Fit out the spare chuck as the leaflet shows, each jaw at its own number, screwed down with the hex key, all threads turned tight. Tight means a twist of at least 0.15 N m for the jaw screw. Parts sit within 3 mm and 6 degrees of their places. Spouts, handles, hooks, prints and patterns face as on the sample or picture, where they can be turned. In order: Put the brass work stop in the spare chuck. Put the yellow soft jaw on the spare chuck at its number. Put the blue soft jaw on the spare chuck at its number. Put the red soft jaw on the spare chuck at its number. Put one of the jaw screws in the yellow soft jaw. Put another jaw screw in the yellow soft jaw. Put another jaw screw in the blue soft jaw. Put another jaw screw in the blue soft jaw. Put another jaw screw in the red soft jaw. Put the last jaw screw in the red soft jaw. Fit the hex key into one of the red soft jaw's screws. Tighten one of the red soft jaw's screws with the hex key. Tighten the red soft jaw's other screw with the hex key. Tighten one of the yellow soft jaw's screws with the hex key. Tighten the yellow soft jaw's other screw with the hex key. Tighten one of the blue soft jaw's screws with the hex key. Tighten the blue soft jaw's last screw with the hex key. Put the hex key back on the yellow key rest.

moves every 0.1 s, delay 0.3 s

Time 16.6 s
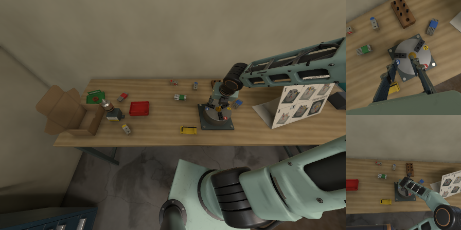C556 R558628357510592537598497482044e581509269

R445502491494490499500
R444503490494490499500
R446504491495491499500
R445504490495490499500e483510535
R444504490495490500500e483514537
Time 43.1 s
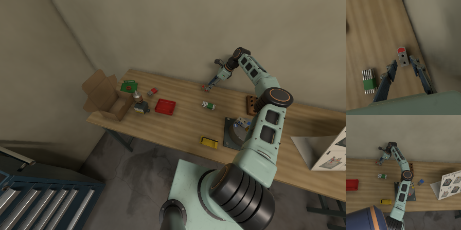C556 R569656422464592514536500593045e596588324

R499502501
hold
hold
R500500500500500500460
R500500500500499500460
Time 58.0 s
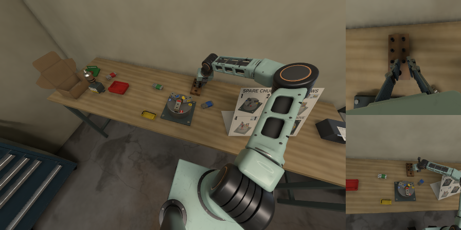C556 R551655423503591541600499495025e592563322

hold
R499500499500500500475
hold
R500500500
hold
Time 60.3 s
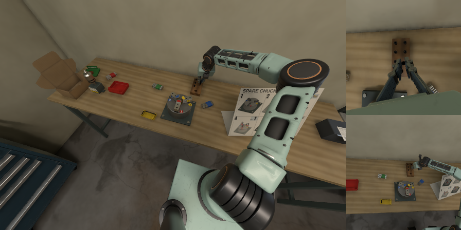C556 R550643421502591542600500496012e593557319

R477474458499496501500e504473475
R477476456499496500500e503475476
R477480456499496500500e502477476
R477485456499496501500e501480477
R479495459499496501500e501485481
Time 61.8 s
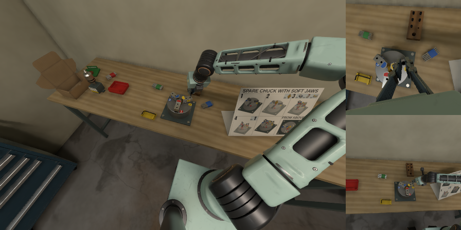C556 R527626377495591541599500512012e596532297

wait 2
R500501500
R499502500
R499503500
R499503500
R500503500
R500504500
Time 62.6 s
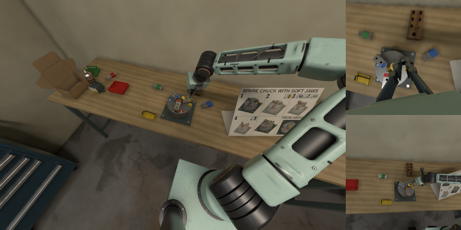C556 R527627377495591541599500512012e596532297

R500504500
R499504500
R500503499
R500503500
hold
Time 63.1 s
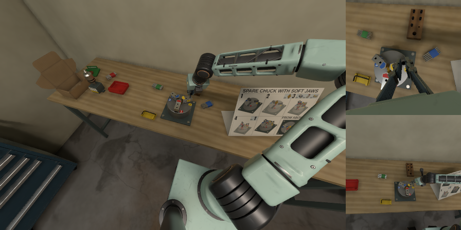C556 R527629377495591541599500512012e596533298

R500500500
hold
hold
R500503500
R500507500
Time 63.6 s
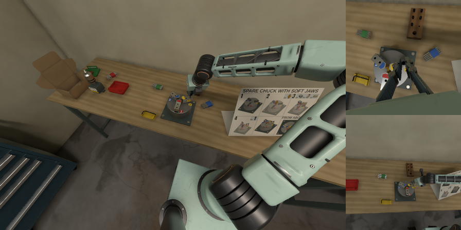C556 R527630377495591541599500512012e596533299

R500510500
R499511500
R500508500e502506504
R500504500500500500511
hold
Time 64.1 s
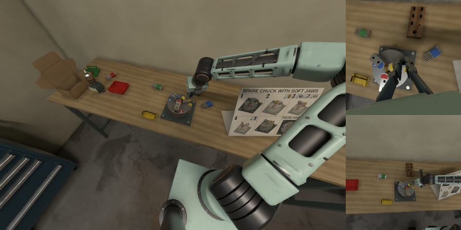C556 R527633377495591541599500512012e596534300

hold
hold
hold
hold
R500496500
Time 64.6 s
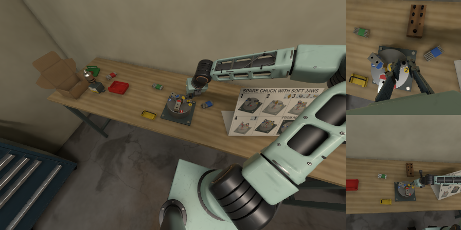C556 R527635377495591541599500512023e596535301

R501490501
R502481505500501500500
R504477511
R507480523500502500500e500503503
R512489534500502500500e500511512
R515501544500503500500e498517521
R516511548500503500500e495521526
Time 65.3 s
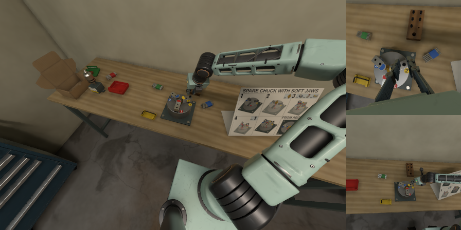C556 R528628379495591541599500511023e596533299

R516519548501503500500e494525527
R517523548501503499500e493527527
R516527545501503499500e492528526
R513531540501503499500e491529524
R510533531502503500500
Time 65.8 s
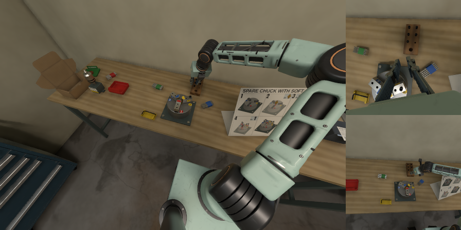C556 R534628399497591541600501507023e594543310

R507531522502502500500
R504522513
R501514507
R500506503
hold
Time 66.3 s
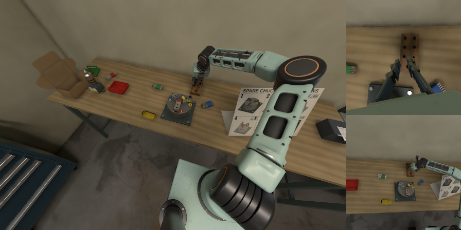C556 R541645421499591541600501501023e590558322

hold
hold
hold
R500503501
R500506503500501500500
R499511505
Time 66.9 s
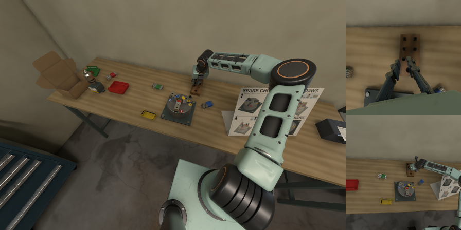C556 R541649423499591542600500501023e589560323

R499513506
R500514506500500499500e497512506
R500512506
R500508504
R500504502
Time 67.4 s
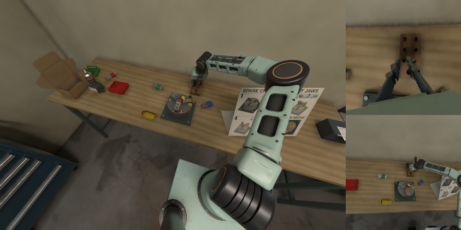C556 R541653425500591542600500500023e587562325

hold
hold
R500500500500500500477
hold
hold
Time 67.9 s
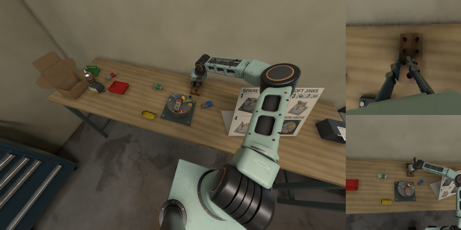C556 R541657427500591542600500500023e586566327

hold
hold
hold
R500498500
R500496500
R500492500
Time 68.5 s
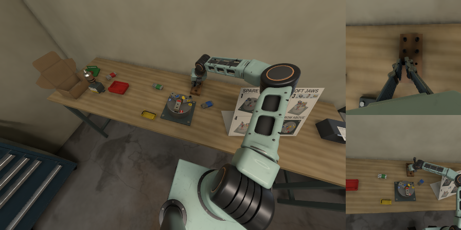C556 R541657427500591542600500500012e586566327

R500490500
R500488500
R500487500
R500488500
R500488499500501500500
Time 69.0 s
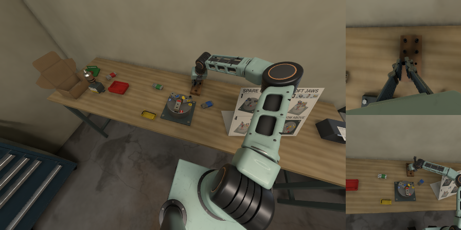C556 R541654427500591542600500500012e586564326

R499482498499504501500e499492498
R498475495498508501500e496488498
R496469490498513501500e492481497
R493469485498515501500
R490469479497517501500
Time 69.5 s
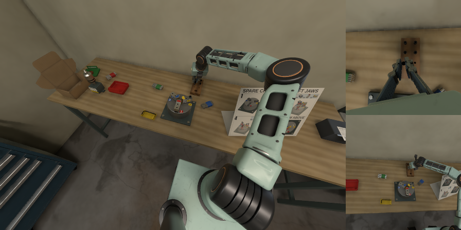C556 R541645426501591541600500496012e586560325

R489472475497518501500
R487477472498518500500
R487479470498518500500e488479493
R486480469498519500500e488480493
R486482468499519500500e486480493
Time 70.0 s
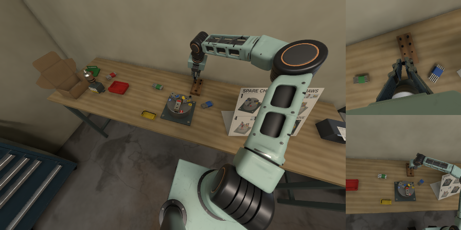C556 R537630415511593535594501466012e581547322

R485484468499518499500e485480492
R485484466499518499500e484481492
R485485466500518499500e484482492
R485488467501519499500e484483493
R485494468501518499500e483486495
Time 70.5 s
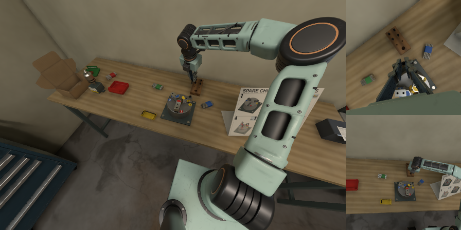C556 R529620398523593528577500437012e574536317

R486500469501517498500e483490497
R489509474501516498500e484497502
R491517480501515498500e486502506
R494520488501510499500e490505508
R497519494501506499500e495506508
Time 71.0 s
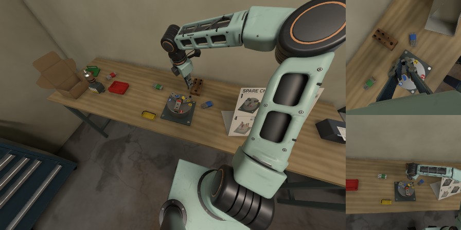C556 R522616380534592521552500415012e565527314

R499514498
R500509500
R500505500
R500503499
R500502500
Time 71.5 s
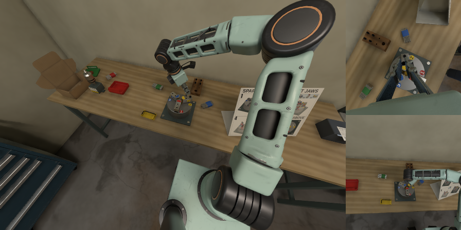C556 R520625376539591517540500408012e560529317

hold
hold
hold
hold
R501503500500500501500
R502505500
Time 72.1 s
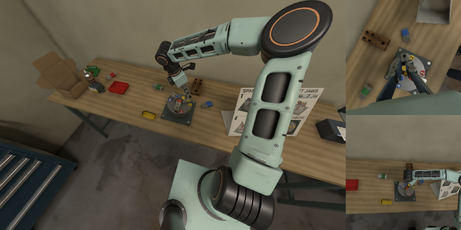C556 R520627376539591517540500408012e560530318

R502506500500500501500
R500507500
R500506500
R500505500
R500503500
R500502500
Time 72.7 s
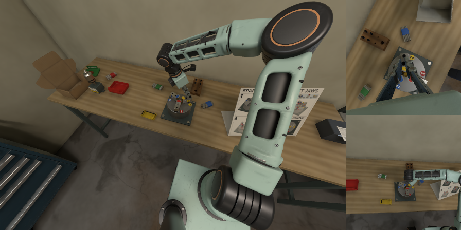C556 R520629376537591517540500408012e561530318

hold
hold
hold
R500503500
R500507500
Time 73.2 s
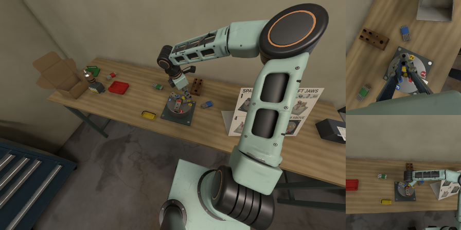C556 R520631376538591517540500408012e561531319

R500510500
R500510500
R500507500
R500504500500500500511
hold
hold
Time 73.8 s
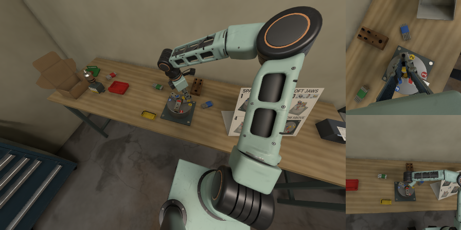C556 R520634376538591517540500408012e561532320

hold
hold
hold
R500496500
R500491501e503498497
R502483503500498500500e506495494
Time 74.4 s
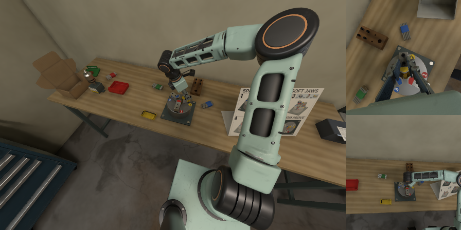C556 R520635376538591517540500408023e560533320

R505478507499495501503e508492491
R510479515499490501500e513494491
R515485522499486502500
R519494529498484502500
R522501533498482501500
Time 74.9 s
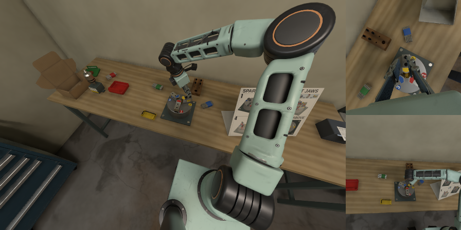C556 R522628378536592518545500411025e563531318

R523507535499481501500e522515503
R523510535500480501500e524518503
R523512534501480501500e522519503
R522512533501481500500e519518503
R522512533501481500500e517519504
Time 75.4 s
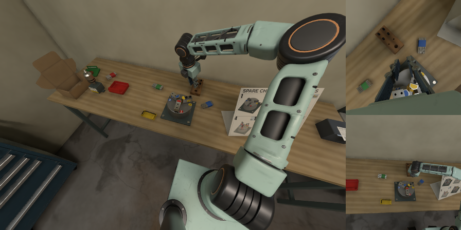C556 R531626393527593525568500427026e573534317

R522513533502481500500e517521505
R522515533502481499500e517523505
R521516532503481499500e515524505
R519520530503481499500e513525505
R517524527503482498500e512526505
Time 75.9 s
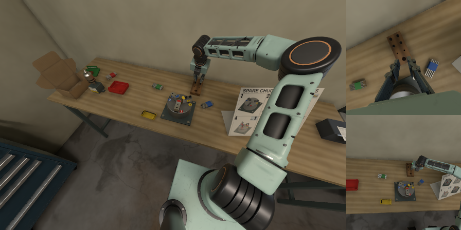C556 R544633413514593534591501459026e583545319

R513524521503486498500e510524505
R508523515503489499500
R504518510502493499500
R501512505
R499505502501499500500
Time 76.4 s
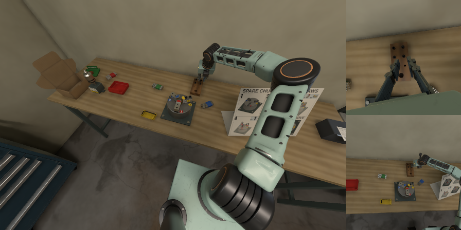C556 R553645427504591541599500489026e589559322

R500502501
hold
hold
hold
hold
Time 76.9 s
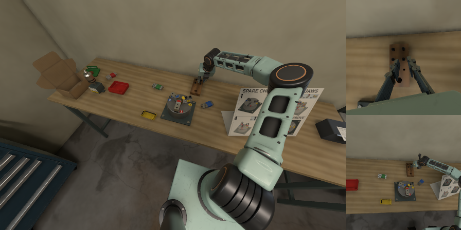C556 R554650430503590543600500494026e590563324

R500504502
R500509504
R500514507
R501517508
R501514507
R500508504
hold
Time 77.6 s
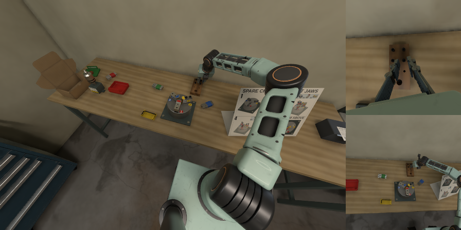C556 R553653431503590543600500494026e589566325

R500501500
hold
R500500500500500500474
hold
hold
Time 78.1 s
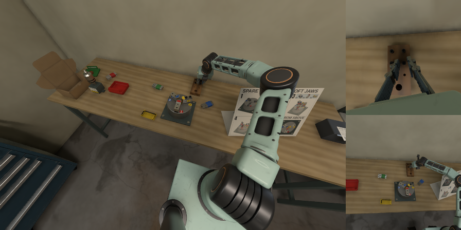C556 R554657433503590543600500494026e588568327

hold
hold
hold
R500498500
R500496500
R500493500
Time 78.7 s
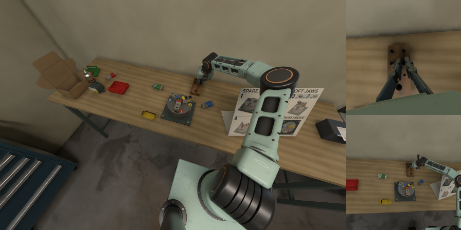C556 R554657433503590543600500494012e588568327

R500490500
R500488500
R500487500e501497498
R500488500
R499487499
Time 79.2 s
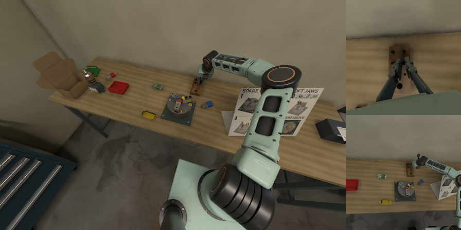C556 R554654433503590543600500494012e588567326

R496480496500499500500
R491473492499497500500
R483468486499496500500e502481491
R476467480499495500500e503478489
R471471474499494500500e502477488
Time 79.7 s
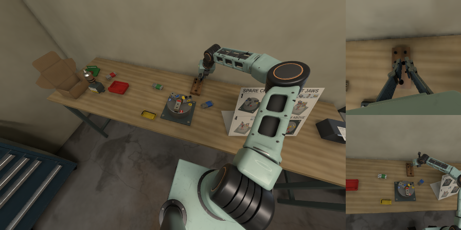C556 R552645432502590543600500495012e588563325

R466474471499493500500e500477488
R464479469499493500500e499479488
R464481469499493501500e498480489
R462482468500493501500e497481490
R462482467500493500500e496482491
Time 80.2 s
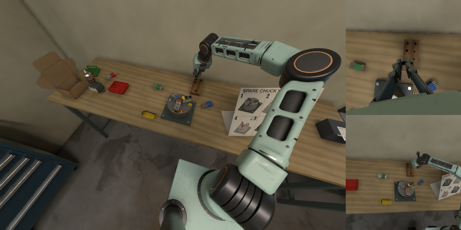C556 R538629419498590543600499506012e589551319

R462484467499493500500e494483492
R462486468499493501500e492485493
R461490467499493501500e492487495
R462495468500494500500e491489497
R467504473500494500500e492494501
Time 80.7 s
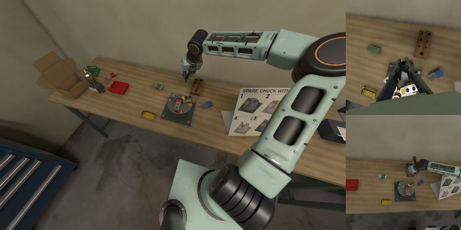C556 R518620401492590542598500519012e587540313

R474513478500494500500e493499504
R483517485
R491517492500498501500
R496513497
R499509499
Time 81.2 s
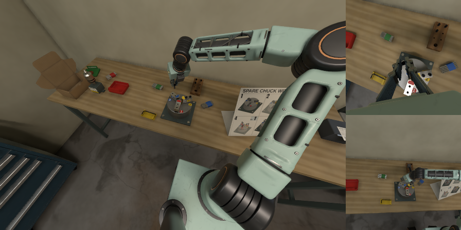C556 R501621386488590541596499529012e582535312

R500505499
R500503500
hold
R500501501
hold
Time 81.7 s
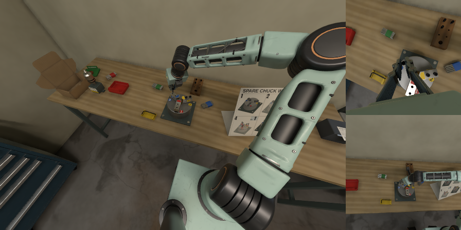C556 R499626384487590541595500530012e582536314

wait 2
R500501500
R500502501
R499503501500500501500
R499502501
R500503500
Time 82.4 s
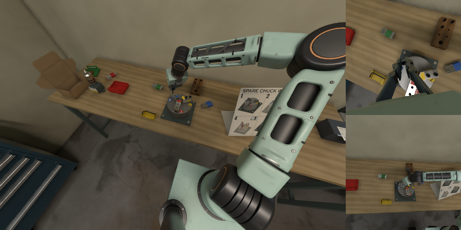C556 R499627385487590541595500530012e581536314

R500504500
R500505500
R500505500
hold
R500502500
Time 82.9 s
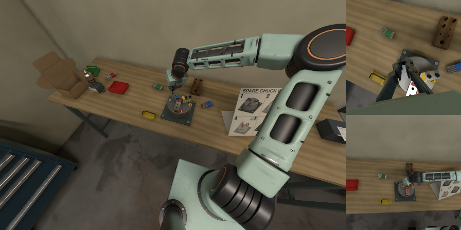C556 R499629385486590541595501530012e581537315

hold
hold
hold
R500503500
R500507500e502506504
R499510500e501507505
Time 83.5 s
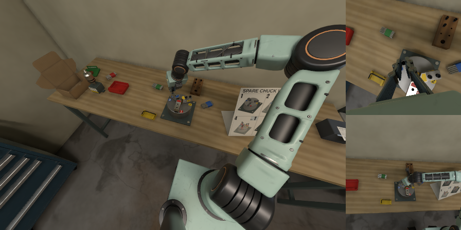C556 R499630385486590541595501530012e581538315

R500511500
R500508500
R500504499500500500511
hold
hold
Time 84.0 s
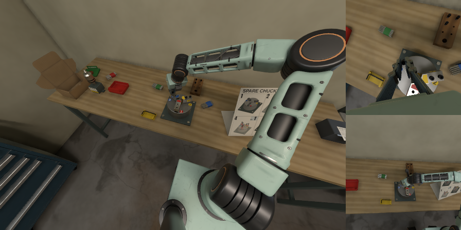C556 R499634385486590541595501531012e581540317

hold
hold
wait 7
R500496500
R500491501
R503483503
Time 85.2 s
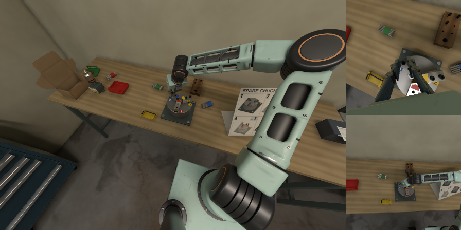C556 R499635385486590541595501530023e581540317

R507479507499501500500
R515479514499504500500e506498494
R523484522500505500500e507502497
R530493529500506500500e508507500
R534502534500506500500e507511504
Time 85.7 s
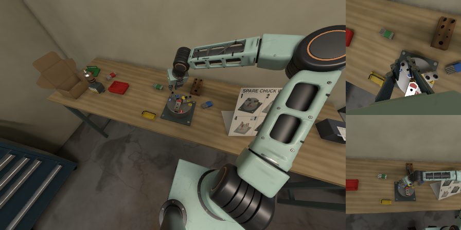C556 R501627387486590541596501529023e582538315

R536510535500506499500e506515507
R537513536500507499500e505517509
R535514535500507500500e503517509
R536515535501507499500e502518510
R534516534501506499500
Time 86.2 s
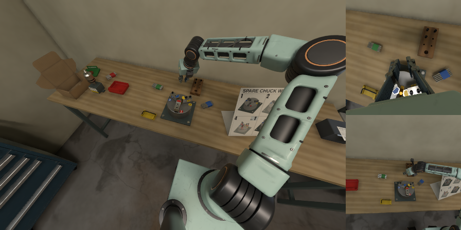C556 R518627404492591541598501518023e586543316

R533519533501506500500
R531524531501507500500
R527527528502506499500e497522512
R518526521502505499500e497522511
R512524515501504499500
